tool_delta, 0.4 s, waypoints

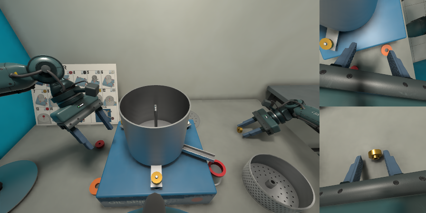R 398 470 416, -74 67 4, 6 0 100, 47. L -182 310 254, 38 91 -18, -43 0 -91, 70. Base. Head -2 38. Camera 489, 0 62 79, 100 0 0

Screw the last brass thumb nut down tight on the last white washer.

R509501498500450500500 B500500500 E500500
